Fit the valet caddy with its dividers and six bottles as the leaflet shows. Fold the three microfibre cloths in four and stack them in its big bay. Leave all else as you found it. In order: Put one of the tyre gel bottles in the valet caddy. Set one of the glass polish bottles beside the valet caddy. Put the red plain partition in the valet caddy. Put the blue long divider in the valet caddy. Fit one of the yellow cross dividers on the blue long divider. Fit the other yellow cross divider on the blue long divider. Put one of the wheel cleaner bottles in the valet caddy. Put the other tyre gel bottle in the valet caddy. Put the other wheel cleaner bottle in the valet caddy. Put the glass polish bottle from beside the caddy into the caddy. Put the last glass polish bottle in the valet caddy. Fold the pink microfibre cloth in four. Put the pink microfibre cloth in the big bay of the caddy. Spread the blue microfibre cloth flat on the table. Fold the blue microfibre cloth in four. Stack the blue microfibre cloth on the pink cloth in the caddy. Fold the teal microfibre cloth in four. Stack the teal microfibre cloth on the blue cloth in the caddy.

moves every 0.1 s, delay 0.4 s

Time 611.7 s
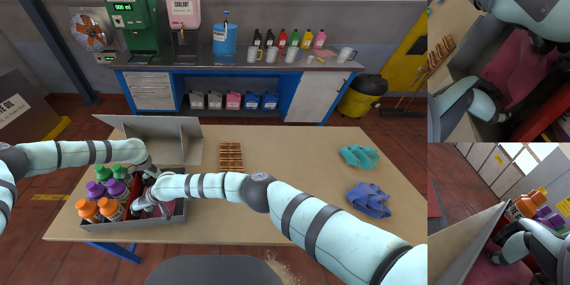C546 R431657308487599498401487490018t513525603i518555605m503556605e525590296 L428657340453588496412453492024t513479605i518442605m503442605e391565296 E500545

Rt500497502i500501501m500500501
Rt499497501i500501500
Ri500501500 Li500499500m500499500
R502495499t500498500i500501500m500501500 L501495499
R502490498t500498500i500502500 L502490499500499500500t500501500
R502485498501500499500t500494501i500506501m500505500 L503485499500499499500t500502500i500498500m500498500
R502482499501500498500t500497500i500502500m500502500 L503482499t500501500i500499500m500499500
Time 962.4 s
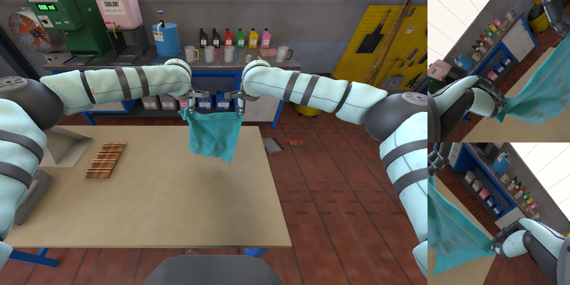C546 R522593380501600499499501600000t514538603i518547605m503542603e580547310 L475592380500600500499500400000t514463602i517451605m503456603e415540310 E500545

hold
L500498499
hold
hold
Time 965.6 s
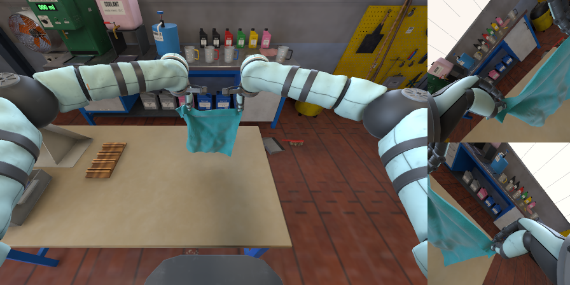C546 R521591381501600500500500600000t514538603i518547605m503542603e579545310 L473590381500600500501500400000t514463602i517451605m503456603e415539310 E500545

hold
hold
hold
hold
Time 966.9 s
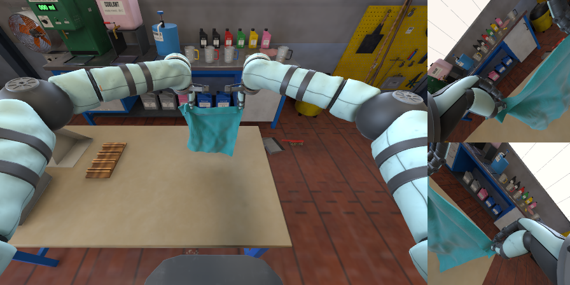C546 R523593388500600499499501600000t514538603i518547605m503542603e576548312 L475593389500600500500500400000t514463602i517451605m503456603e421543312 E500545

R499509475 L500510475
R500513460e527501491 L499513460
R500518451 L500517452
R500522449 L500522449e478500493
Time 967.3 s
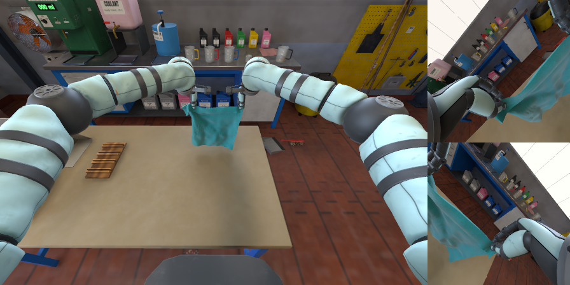C547 R524597392500600499499501600000t514538603i518547605m503542603e573550312 L476597392500600500500500400000t514463602i517451605m503456603e425546313 E500545

R500526451 L500527450
R500529454 L499530453
R500533457 L499533458
R500534460 L500534461
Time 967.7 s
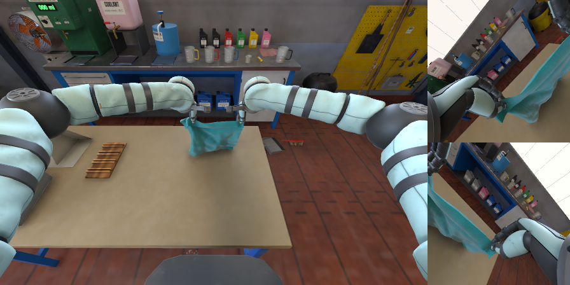C546 R524604375500600501499499600000t514538603i518547605m503542603e584551309 L476604375500600501500501400000t514463602i517451605m503456603e415546311 E500545

R500535462 L500535462
R500535463 L500535463
R500534465 L500533465
R500532467 L500532467e502523497
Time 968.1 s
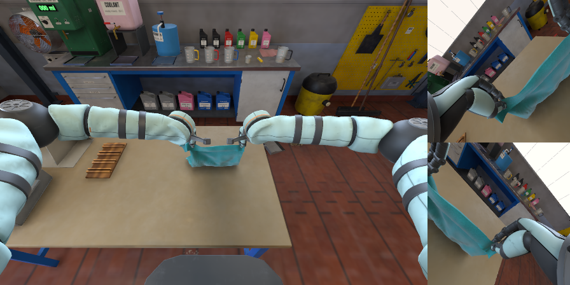C546 R524621354500600500499500600000t514538603i518547605m503542603e593560304 L476621354500600501500501400000t514463602i517451605m503456603e408552308 E500545

R500531469 L500531469e503522497
R500529471 L500529471
R500527473e499520493 L500527473
R499526475e498518493 L499525476
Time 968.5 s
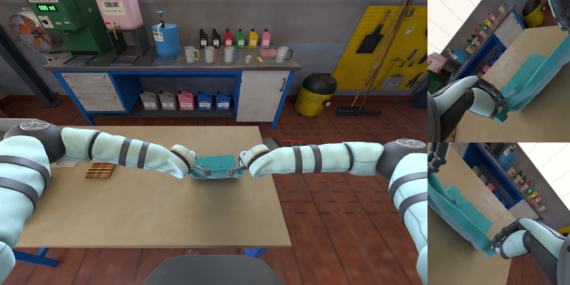C546 R524635340500600500499500600000t514538603i518547605m503542603e594568301 L476635340500600501500501400000t514463602i517451605m503456603e407561307 E500545

R500523478e498518492 L500523478
R500520480e499517492 L500521479
R500517480e499515493 L500517481
R500513482 L500513483
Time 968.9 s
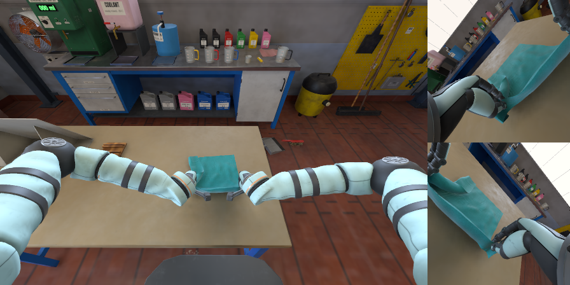C546 R524648328500600500499500600000t514538603i518547605m503542603e595578298 L476648328500600501500501400000t514463602i517451605m503456603e408571305 E500545

R500510485 L499510484
R500506487 L499506487
R500503491 L500503491
R500501495 L500501495
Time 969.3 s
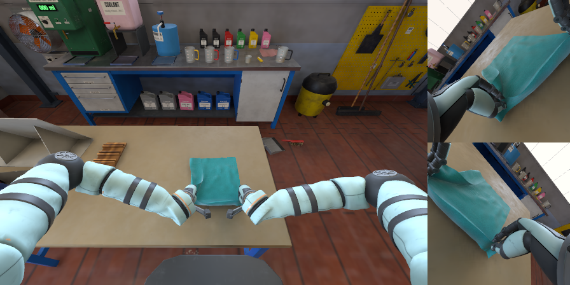C546 R524657319500600500499500600000t514538603i518547605m503542603e594587293 L476658319500600500500500400000t514463602i517451605m503456603e409581302 E500545

hold
hold
hold
hold
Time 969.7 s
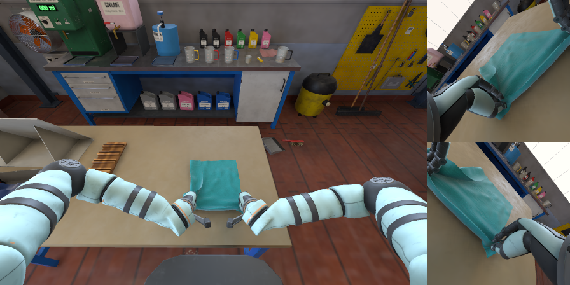C546 R524660315500600500499500600000t514538603i518547605m503542603e594589292 L476660315500600500500500400000t514463602i517451605m503456603e409584301 E500545

R499499498 L500499498t504471482i499524488
R499499497t502523488i498480491m501496498 L500500497t503478488i499518491m501505497
R500499496t500505497i499494497m501504501 L500500496t500495498i500507497m501499500
R500499496t499494501i499500499m501506502 L500499496t499507502i499499500m500495502
R500499497t499486501i500506499m501512502 L500499497t497512502i498495500m500492501
R500499497t499490502i500502500m500508502 L500499497i499497501m500495501
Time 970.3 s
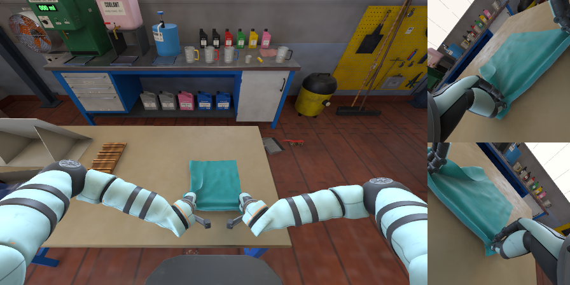C546 R524660314500600500499500600000t514538603i518547605m503542603e594590292 L476660315500600500500500400000t514463602i518452605m503456603e409584300 E500545

R500499497t499489501i500507500m500509501 L500499497t499510501i500494501m500494501
R500499496t500496500i500503500m500503500 L500499497t500504500i500498500m500498500
R500499496t500493500i500507500m500506500 L500499496t500505500i500495500m500495500
R500499497500501500500t500498500i500502500m500501500 Lt500501500i500498500m500498500e502498501
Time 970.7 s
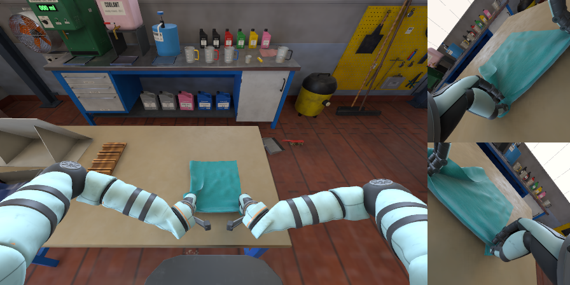C546 R524660313500600500499500600007t513530604i518550605m504550605e594590291 L476660314500600500500500400008t513470604i517449605m503449605e409585300 E500545

R499499497t500494500i500506500m500506500 L499499497t500505500i500495500m500495500
R499499496t500498500i500503500m500502500 L499499497500499500500t500502500i500498500m500498500
R500499496t500494500i500507500m500506500 L500499496t500505500i500494500m500495500
R500499497t500498500i500502500m500502500 Lt500502500i500498500m500498500
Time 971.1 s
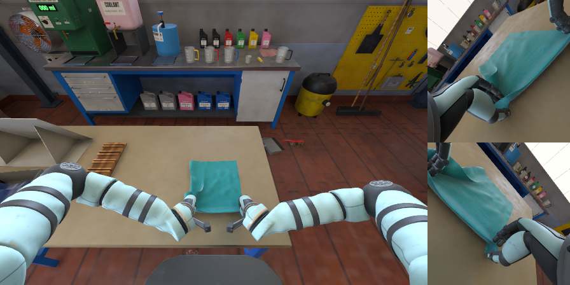C546 R524660312500600500499500600021t512523604i518556605m504556605e595591291 L476660312500600500500500400020t513477604i517445605m503445605e409586300 E500545

R500499497t500493500i500506500m500506500 L500499497t500506500i500494500m500494500
R500499496t500498500i500502500m500502500 L500499496t500502500i500499500m500498500
R500499496t501493500i500506500m500506500 L500499496t500506500i500494500m500494500
R500499497m500505500 L499499497i500496500m500496500
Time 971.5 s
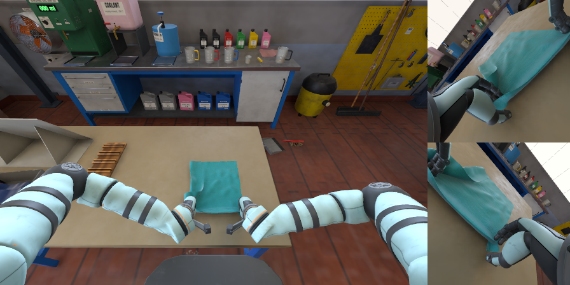C546 R524661311500600500500500600030t512518604i518561605m504561605e594592290 L476661312500600500501500400028t512481604i518440606m503440605e409586300 E500545

L499499498
Rt500498500
hold
hold
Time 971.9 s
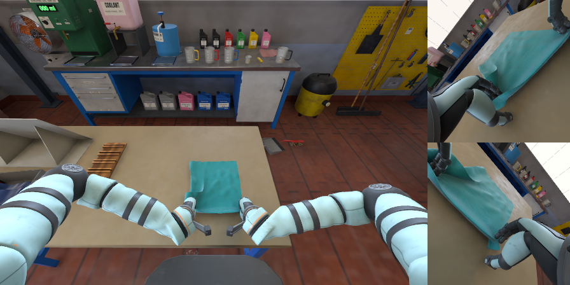C546 R524661310500600500500500600043t513512604i518567605m504567605e595592289 L476661310500600500501500400039t512486604i518435606m503434605e409587299 E500545

hold
R499497499t500501500i500499500m500499500
R499495500501500500500t500502500i500498500m500497500
R499494501t500506500i500496500m500498500
R500494501t500502500i500498500m500498500e499496505
R500495501t500505500i500497500m500498500
R499496502t501516498i500490499m500493499
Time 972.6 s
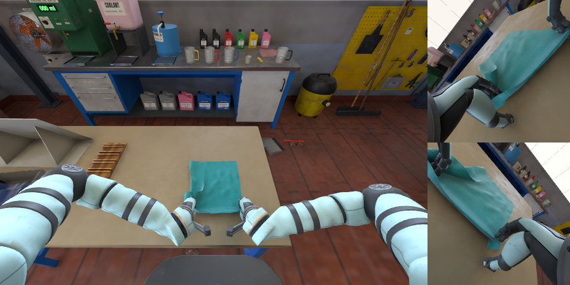C546 R524660310500600500500500600045t513510604i518568605m504568605e595592289 L476661310500600500501500400042t512488604i518434606m503433605e409587299 E500545

R499496503t500504500i500496500m500495500
R499497503t500503500i500496500m500495500
R499498504t499500501i500497501m500496501
R498498504t499502500m500495500
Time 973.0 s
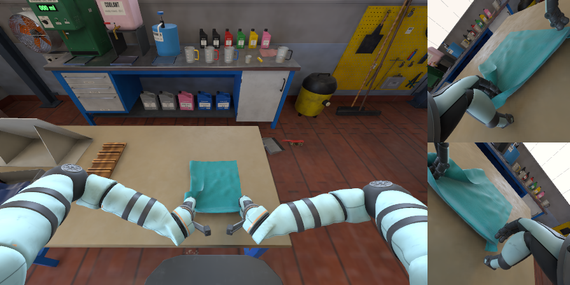C546 R523658311500600500500500600037t513515604i518564605m504566605e594591291 L476660310500600500501500400042t512488604i518434606m503433605e409587299 E500545

R498498504t500503500i500495500m500495500
R499498503t500503500
Rt501510498i500492498m500497499
R500499500t500501500i500498500m500498500
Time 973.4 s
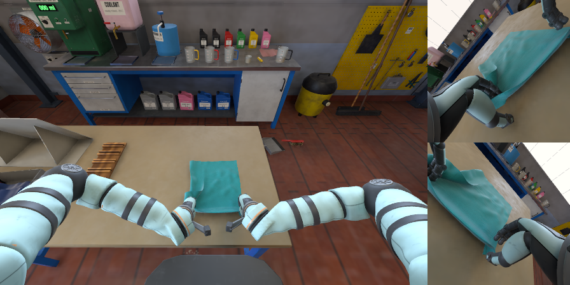C546 R523658312500600500500500600026t513521604i518559605m504560605e594590291 L476660310500600500501500400042t512488604i518434606m503433605e409587299 E500545

Rt500505499i500497499m500497499
Rt501515495i499490497m500494498
Rt500502500i500499500m500499500
Rt501508497i500495498m500497499
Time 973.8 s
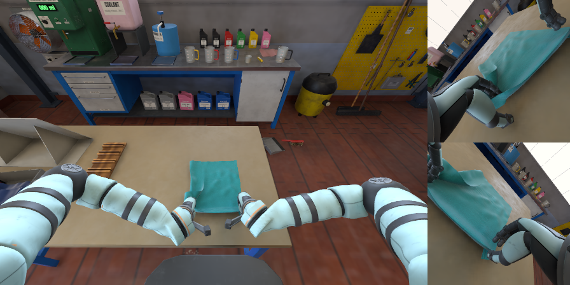C546 R523657314500600500500500600016t513525604i518553605m504555605e594590292 L476661310500600500501500400042t512488604i518434606m503433605e409587299 E500545

Rt499490503i500507502m500502502
Rt499492502i500506502m500502501
R500500499t499491502
R500501499t500497500
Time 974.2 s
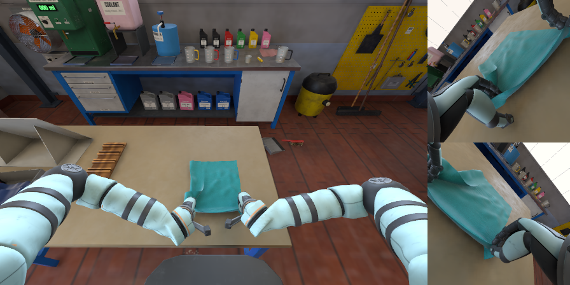C546 R523657314500600500500500600003t513534602i517547604m504551604e594590292 L476661310500600500501500400042t512488604i518434606m503433605e409587299 E500545

R500501499t500499500
R500502499
R500503499500499500500
R500502499
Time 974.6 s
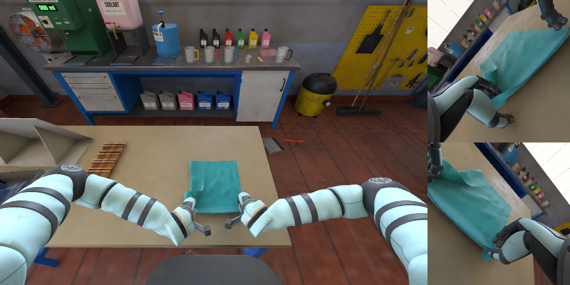C546 R523658314500600500500500600013t513527604i518552606m504552605e594590292 L476661310500600500501500400042t512488604i518434606m503433605e409587299 E500545

R500502500
R500502500
R500501499
hold
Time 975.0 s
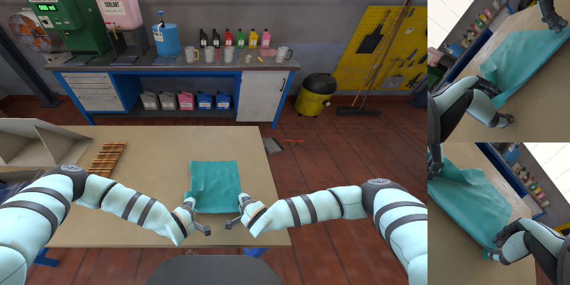C546 R523659314500600500500500600015t513526604i518553606m504553605e594590292 L476661310500600500501500400042t512488604i518434606m503433605e409587299 E500545

hold
hold
hold
hold
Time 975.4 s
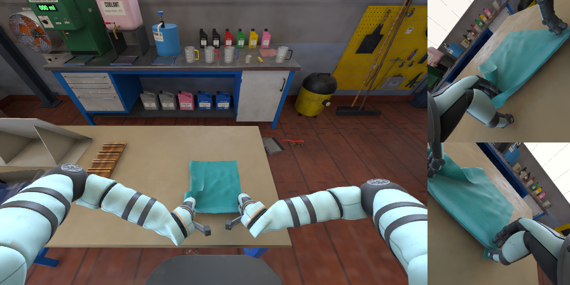C546 R523661314500600500499500600015t513526604i518553606m504553605e593591291 L476661310500600500501500400042t512488604i518434606m503433605e409587299 E500545

R500499499
R500500499
hold
R500499498t500498500i500503499m500503500
R500500497
R500500496t500495500i500506499m500505500
R499499495i500505500
R500499495t500493500i500505500m500506500
R500500496t500493500m500506500
R500500496t500491500i500504500m500507500
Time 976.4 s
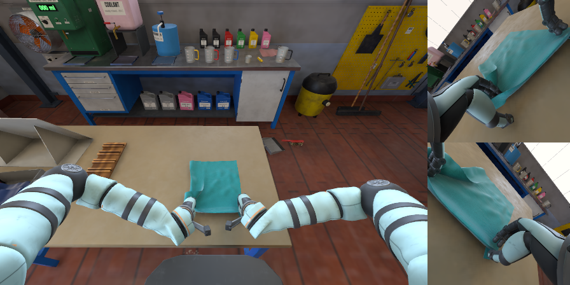C546 R523661314500600500499500600017t512525604i518555605m504554605e593591291 L476661310500600500501500400042t512488604i518434606m503433605e409587299 E500545

R500500496t501492501i500503501m500507501
R500500496t501490500i500505500m500508500
R500500496t501492500i500505500m500508500
R500500496t501491500i500507500m500509500
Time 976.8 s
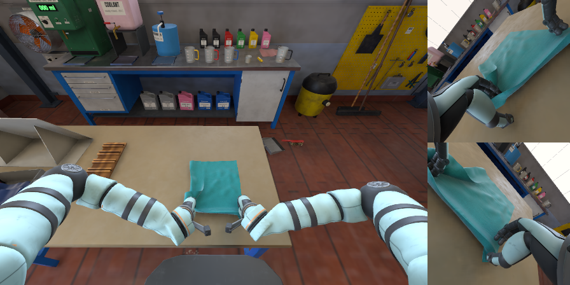C546 R523661312500600500499500600029t512519604i518560605m504560605e594592290 L476661310500600500501500400042t512488604i518434606m503433605e409587299 E500545

R500500496t500492500i500506500m500507500
R500500496t500491499i500508500m500508500
R500500496t500497500i500507500
R500500497t500502500
